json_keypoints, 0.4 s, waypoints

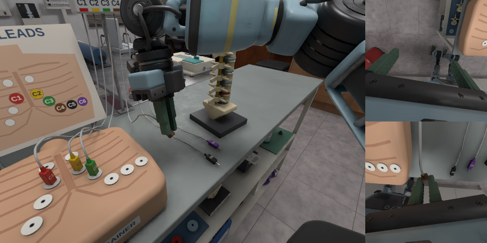R 496 -181 128, -27 -1 -96, 44 -89 -11, 12. L 409 336 287, 0 0 -100, 0 -100 0, 110. Base. Head -32 33. Camera 230 -48 337, 70 -45 -55, -54 -84 0
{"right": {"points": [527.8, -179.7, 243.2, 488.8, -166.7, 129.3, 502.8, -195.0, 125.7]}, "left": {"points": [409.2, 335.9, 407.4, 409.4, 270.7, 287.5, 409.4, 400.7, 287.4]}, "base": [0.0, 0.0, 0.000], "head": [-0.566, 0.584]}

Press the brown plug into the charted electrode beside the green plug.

{"right": {"points": [461.9, -151.9, 258.5, 472.0, -113.1, 145.0, 484.6, -128.4, 142.6]}, "left": {"points": [409.8, 335.7, 407.1, 409.9, 270.6, 287.1, 409.9, 400.6, 287.0]}, "base": [-0.1, -0.1, 0.000]}
